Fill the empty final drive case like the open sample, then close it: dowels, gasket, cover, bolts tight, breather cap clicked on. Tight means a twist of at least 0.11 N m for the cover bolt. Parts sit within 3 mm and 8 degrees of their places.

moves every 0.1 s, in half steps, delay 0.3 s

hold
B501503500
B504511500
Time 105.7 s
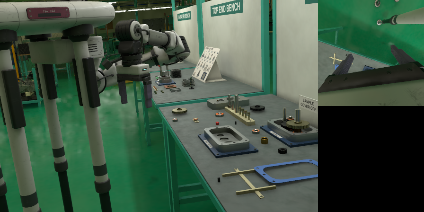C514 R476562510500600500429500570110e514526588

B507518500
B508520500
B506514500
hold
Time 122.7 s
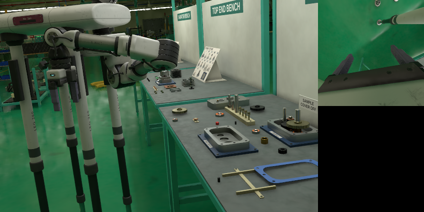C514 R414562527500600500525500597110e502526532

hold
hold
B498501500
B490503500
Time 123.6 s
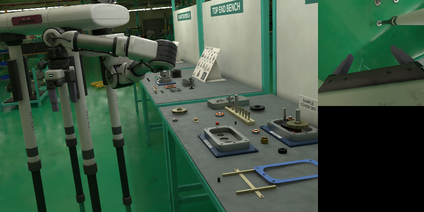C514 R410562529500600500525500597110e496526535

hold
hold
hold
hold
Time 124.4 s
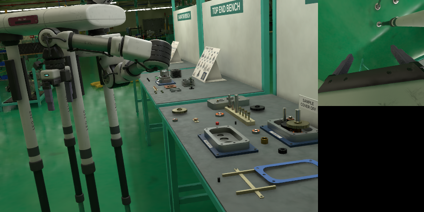C514 R408562531500600500525500597110e495526536

B525498500
B529498500
B522498500
hold
hold
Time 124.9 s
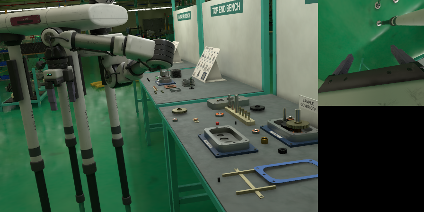C514 R412562529501600500525500597110e500526534

hold
hold
hold
hold
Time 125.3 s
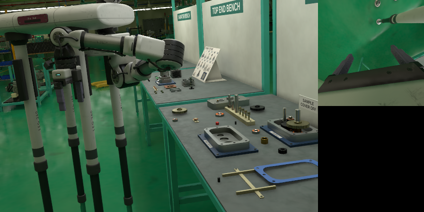C514 R418562527500600500525500597110e506526532

hold
B497501500
B489505500
B481509500
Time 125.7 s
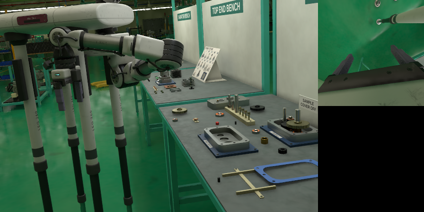C514 R418562527500600500525500597110e505526532

B480510500
B489505500
hold
hold
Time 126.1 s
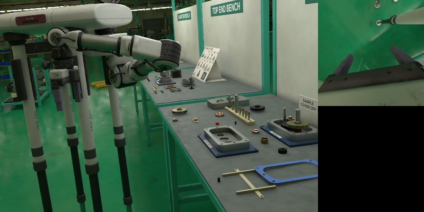C514 R413562531500600500525500597110e500526537

hold
hold
hold
hold
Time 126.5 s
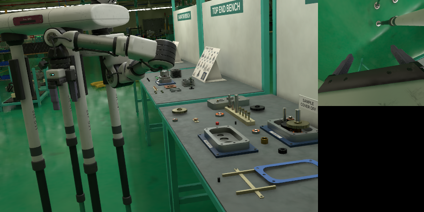C514 R412562532500600500525500597110e499526537

hold
hold
B504499500
B514496500
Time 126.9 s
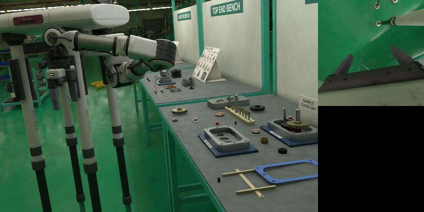C514 R412562532500600500525500597110e499526537

B523493500
B523493500
B513496500
hold
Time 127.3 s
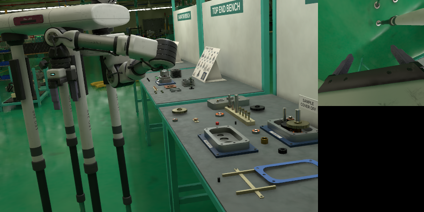C514 R414562531501600500525500597110e501526536

hold
hold
hold
hold
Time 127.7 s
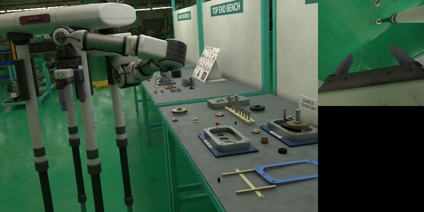C514 R420562527500600500525500597110e507526533

hold
B497501500
B488503500
B479505500
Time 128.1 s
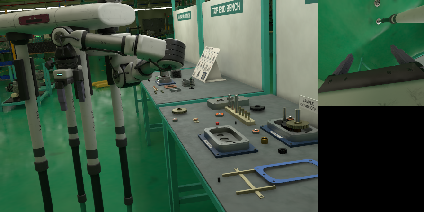C514 R420562527500600500525500597110e507526533

B479505500
B488503500
hold
hold
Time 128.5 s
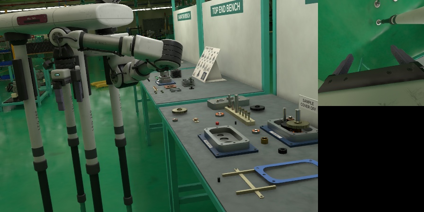C514 R416562529500600500525500597110e503526535

hold
hold
hold
hold
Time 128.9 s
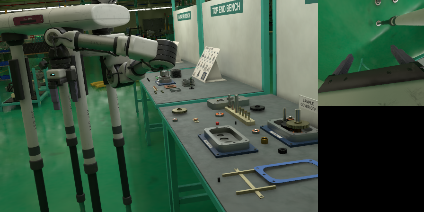C514 R413562531500600500525500597110e500526537

B496502500
B487507500
B478512500
B477513500
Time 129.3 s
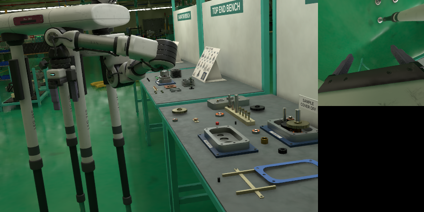C514 R413562531500600500525500597110e500526536

B486508500
hold
hold
hold
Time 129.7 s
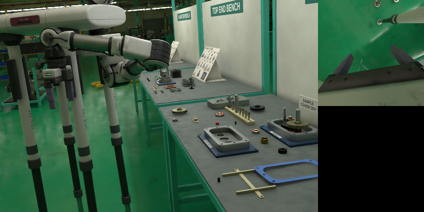C514 R405562538501600500525500597110e493526543

hold
hold
hold
hold
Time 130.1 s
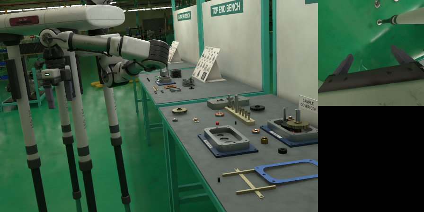C514 R406562537500600500525500597110e493526543

hold
B502499500
B511495500
B521491500
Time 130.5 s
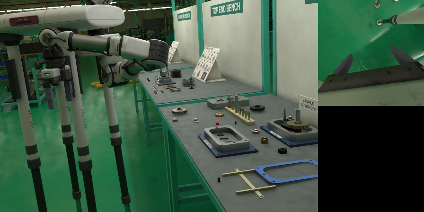C514 R406562538500600500525500597110e493526543

B523490500
B515493500
hold
hold
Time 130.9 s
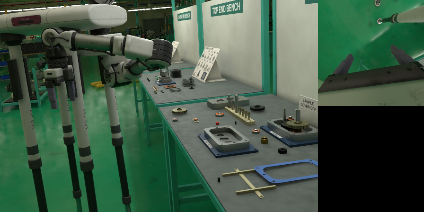C514 R412562533500600500525500597110e499526538

hold
hold
hold
hold
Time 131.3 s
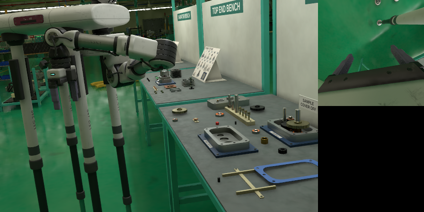C514 R413562532500600500525500597110e500526537

B502499500
B509495500
B519490500
B523488500
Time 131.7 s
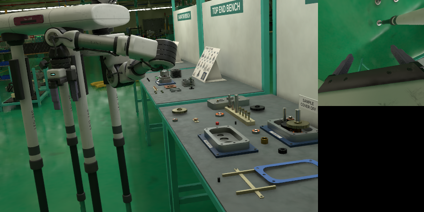C514 R413562532500600500525500597110e500526537

B516492500
hold
hold
hold
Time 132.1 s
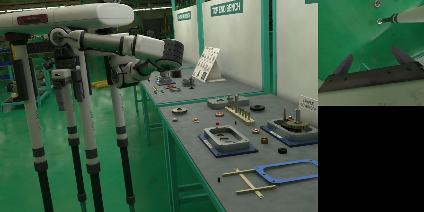C514 R419562526500600500525500597110e505526533

hold
hold
hold
hold
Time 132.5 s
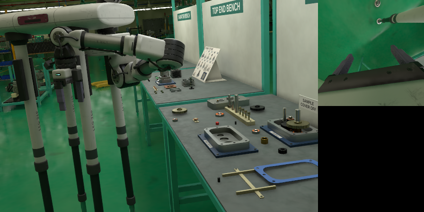C514 R419562526500600500525500597110e506526532

hold
B500499500
B498494500
B495485500
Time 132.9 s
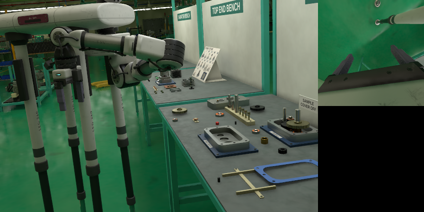C514 R419562526500600500525500597110e506526532

B493479500
B493479500
B496487500
hold
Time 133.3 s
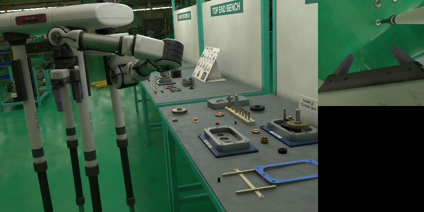C514 R416562521500600500525500597110e503526527

hold
hold
hold
hold
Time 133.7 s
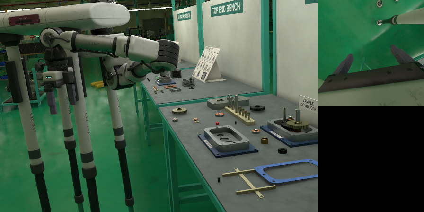C514 R414562518500600500525500597110e501526524

hold
hold
B502506500
B504515500
B506522500
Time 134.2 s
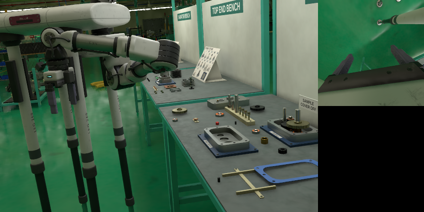C514 R414562519500600500525500597110e502526524

B506522500
B505516500
hold
hold
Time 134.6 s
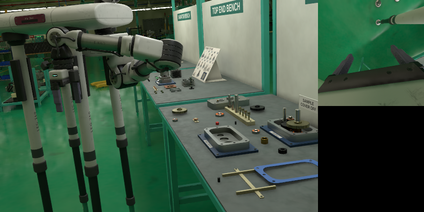C514 R418562525500600500525500597110e504526529

hold
hold
hold
hold
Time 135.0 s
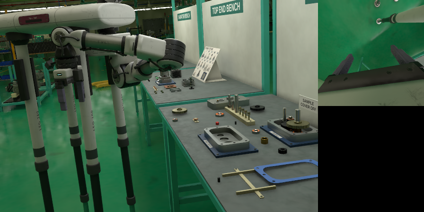C514 R419562527500600500525500597110e507526532

hold
B498501500
B491504500
B481507500
B478508500
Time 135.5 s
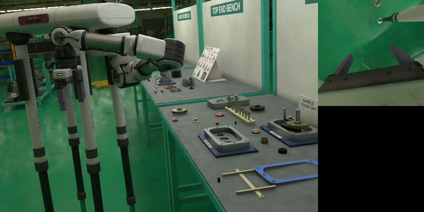C514 R419562527500600500525500597110e507526532

B486505500
hold
hold
hold
